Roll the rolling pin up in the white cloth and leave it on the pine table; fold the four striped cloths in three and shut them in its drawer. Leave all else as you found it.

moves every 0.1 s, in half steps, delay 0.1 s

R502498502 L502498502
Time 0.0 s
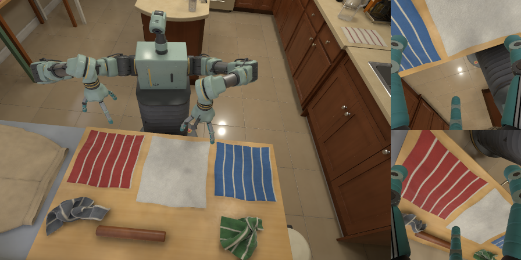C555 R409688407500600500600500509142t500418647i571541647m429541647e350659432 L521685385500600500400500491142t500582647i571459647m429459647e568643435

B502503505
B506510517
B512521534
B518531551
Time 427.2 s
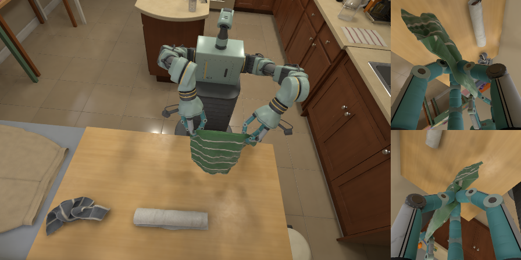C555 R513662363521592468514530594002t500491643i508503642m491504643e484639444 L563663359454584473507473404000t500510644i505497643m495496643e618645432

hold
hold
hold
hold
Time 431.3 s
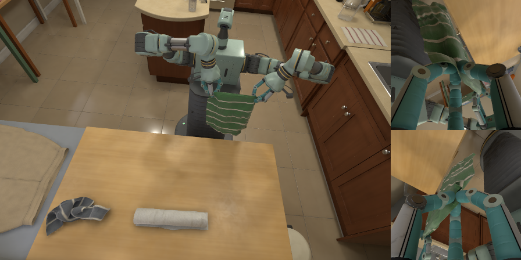C555 R534673427523597488510510599002t500491643i508503642m491504643e457634457 L585673423453588492498490401000t500510644i505497642m495496643e667656455

R503540525 L503538525506502499500
R498548518504500498500 L502548516
R498558514504498500500 L501558512504502498500
R497566510 L501568508
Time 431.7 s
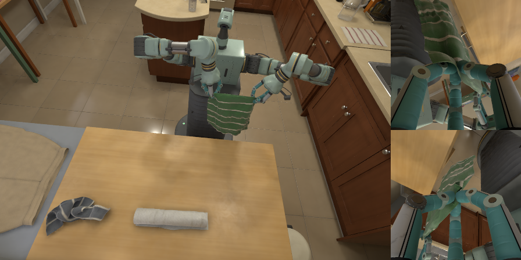C555 R535680429524597490510508599002t500491643i508503642m491504643e455638455 L586680426453588496497493400000t500510644i505497642m495496643e670660455

R499574510504498500500 L499574508502502500500
R497578508 L499576508
R497580508 L499578508502502500500e516536504
R497576508502500498500 L499572506
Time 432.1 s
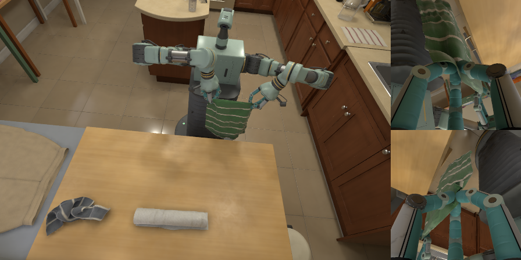C555 R535692430523597492509506599002t500491643i508503642m491504643e454644452 L586692426453588497496494400000t500510644i505497642m495496643e673667456

R497568506 L500568504
R498558504 L500558502
R496550500 L498550498
R497544492 L497542490500500498500
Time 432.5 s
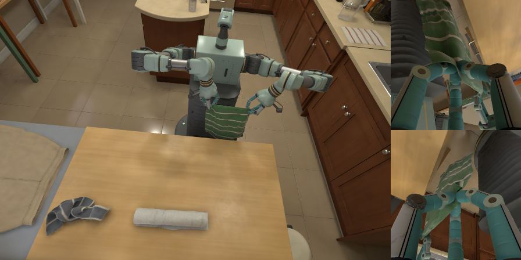C555 R535702430524597493509505599002t500491643i508503642m491504643e452650449 L586702426452588498495495400000t500510644i505497642m495496643e675671456

R496540483 L498540484
R495536473500500500500 L497536473
R494532465 L496532463
R493528457 L495528457500500500500
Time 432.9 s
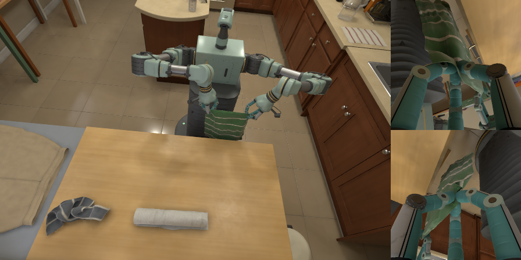C555 R535708426524597493509505599002t500491643i508503642m491504643e452654447 L586708423453588498495495400000t500510644i505497642m495496643e674674455

R493524453 L495524453
R493518457 L495518457
R494512465 L496510463
R494506479 L496504477
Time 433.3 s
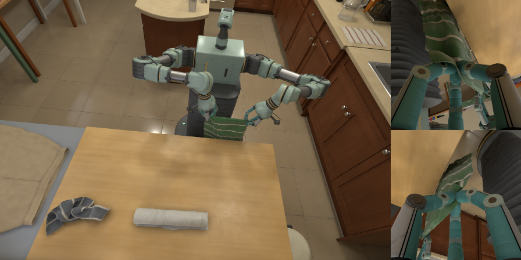C555 R534711420524597493508505600002t500491643i508503642m491504643e453656445 L585712416453588499495496400000t500510644i505497642m495496643e672675452

L499500490
hold
R498498502
hold
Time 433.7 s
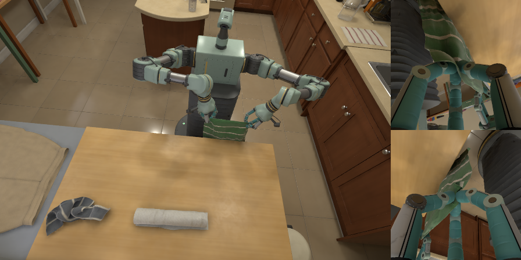C555 R534712418524597493508505600002t500491643i508503642m491504643e453657445 L585712414453588498495496400000t500510644i504497642m494496643e671676451

hold
hold
hold
hold
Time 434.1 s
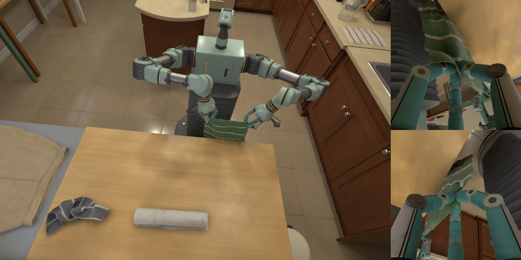C555 R534712418524597493509505600002t500491643i508503642m491504643e453657445 L585712414453588498495495400000t500510644i504497642m494496643e671676451

hold
hold
hold
hold
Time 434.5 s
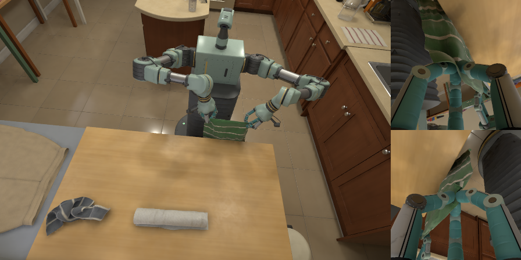C555 R534712418524597493509505600002t500491643i508503642m491504643e453657445 L585712414453588498495495400000t500510644i504497642m494496643e671676451

hold
hold
hold
hold
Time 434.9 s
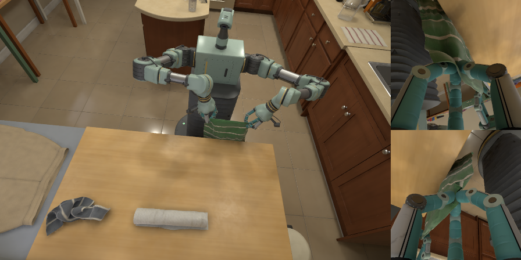C555 R534712418524597493509505600002t500491643i508503642m491504643e453657445 L585712414453588498495495400000t500510644i504497642m494496643e671676451

hold
hold
hold
hold
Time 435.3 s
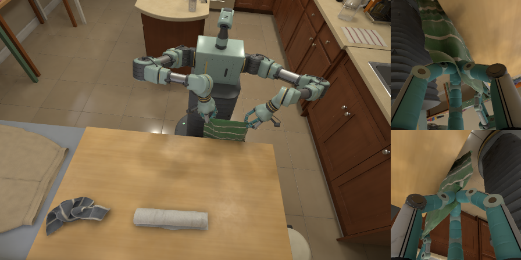C555 R534712418524597493509505600002t500491643i508503642m491504643e453657445 L585712414453588498495495400000t500510644i504497642m494496643e671676451

hold
hold
R496500496 L498500496
R495502487 L498502486
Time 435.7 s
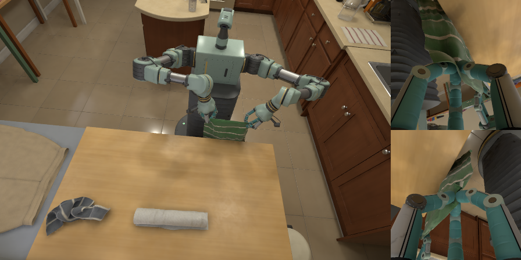C555 R534712418524597493509505600002t500491643i508503642m491504643e453657445 L585712414453588498495495400000t500510644i504497642m494496643e671676451

R495508473 L497508473
R494512463 L496510463
R493516455 L495514455
R493516453 L495514453
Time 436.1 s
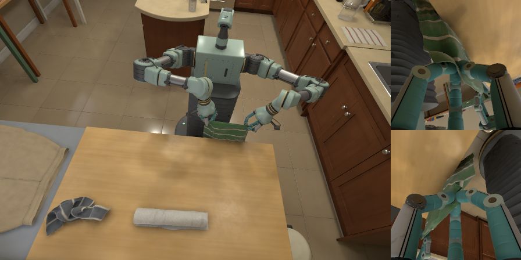C555 R534713413524597493508505600002t500491643i508503642m491504643e454658444 L585714409453588498495496400000t500510644i504497642m494496643e670676449

R493516453 L495514453
R495516455 L495514453498500500500
R493514455498502500500 L495514453
R493516455 L495516455498498500500
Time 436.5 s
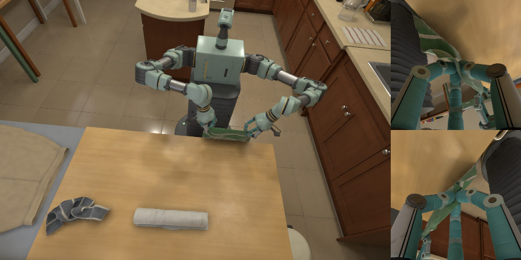C555 R533716406524597493508505600002t500491643i508503642m491504643e456660442 L584716402453588498495495400000t500510644i504497642m494496643e667677446

R493516455 L495516455
R495516457498500500500 L495514455498498500500
R495514457 L497514455
R495514457 L495514457
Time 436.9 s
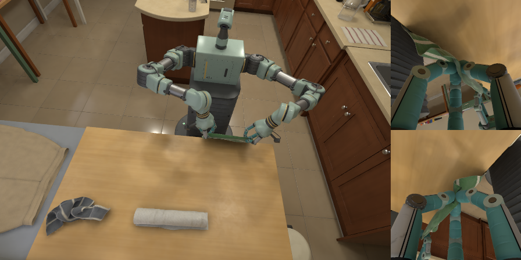C555 R533719397524597492509506599002t500491643i508503642m491504643e459663440 L584720393453588498495495400000t500510644i504497642m494496643e663678442

R493514457 L497514457
R495516457498500500500 L495514457
R495516457 L497514457498498500500
R495516457496502502500 L497514459496498500500
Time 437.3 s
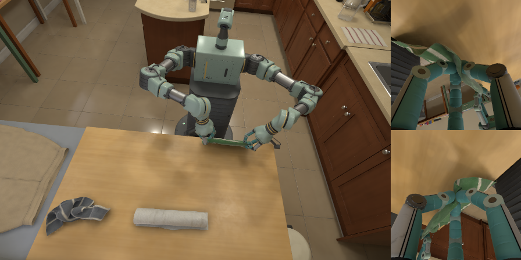C555 R532722390524597492509506599002t500491643i508503642m491504643e461665438 L583722386453588497496495400000t500510644i504497642m494496643e659680439

R495514459 L497514459
R495514459494502501500 L497514459496498502500
R495516459 L497514459496498502500
R493516459 L495516459
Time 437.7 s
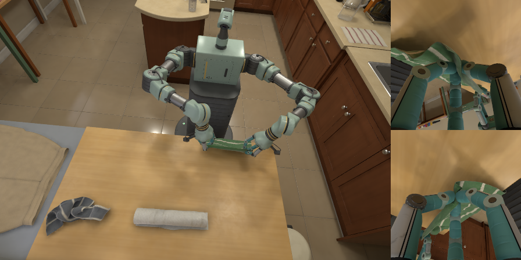C555 R532725383523597490510508599002t500491643i508503642m491504643e464667436 L583725379453588495496493400000t500510644i504497642m494496643e656681436

R493516459496500500500 L495514459496498500500
R494516461496502500500 L495516459496498500500
R494516461494502499500 L496514461496498500500
R494516461 L496514461496498500500
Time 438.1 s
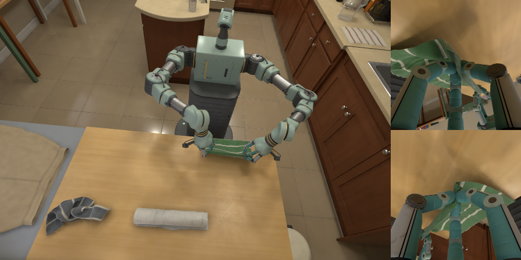C555 R531727377523597489510509599002t500491643i508503642m491504643e467669435 L582728373453588494497491400000t500510644i504497642m494496643e653682434

R494514463 L496514463496498500500
R494512463496500502500 L498514464496498500500
R494512465496502502500 L496512465496498500500
R496512467494502501500 L498510466496498500500
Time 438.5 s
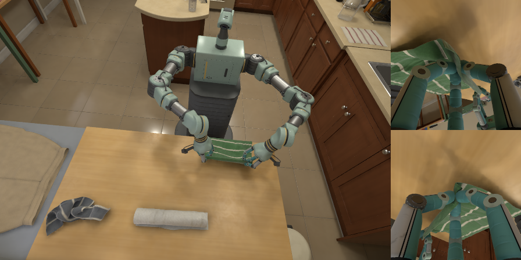C555 R530730370523596486510512599002t500491643i508503642m491504643e471672433 L582731366453588492498489401000t500510644i504497642m494496643e648684431

R495510469494502499500 L498510468494496501500
R495510469494502499500 L497508470
R495508469494502499500 L497508472494496501500
R495508471494502499500 L497506472
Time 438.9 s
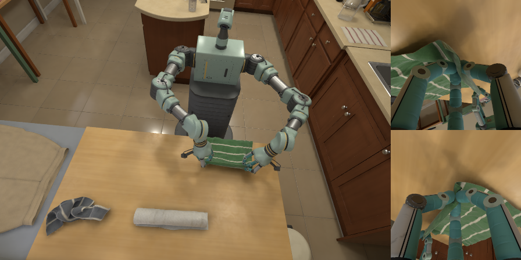C555 R530732366523596484511514598002t500491643i508503642m491504643e473673432 L581732361453587489499487401000t500510644i504497642m494496643e645685430

R495508473494500501500 L497506473494498499500
R495506475494500501500 L497506475494498499500
R496504479494502501500 L496504479494498499500
R496502485 L498502484
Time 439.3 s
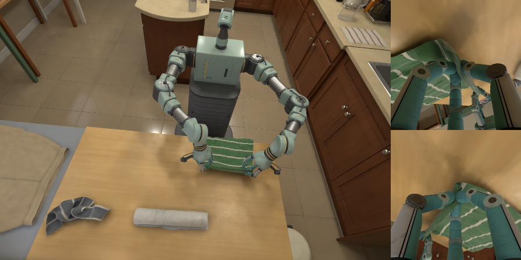C555 R530734361522596481511517598002t500491643i508503642m491504643e476675431 L581734357453587486500485401000t500510644i504497642m494496643e642686428

R497500492
L498498498498498500500
L500498502
hold
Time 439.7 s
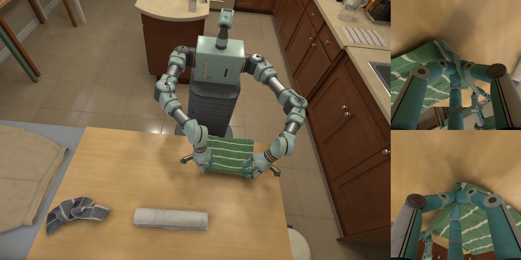C555 R530734359522595480512518598002t500491643i508503642m491504643e478676430 L581734355453587485501483401000t500510644i504497642m494496643e640686427

hold
hold
R498498502 L500496500
R496498498498500500500 L498496498
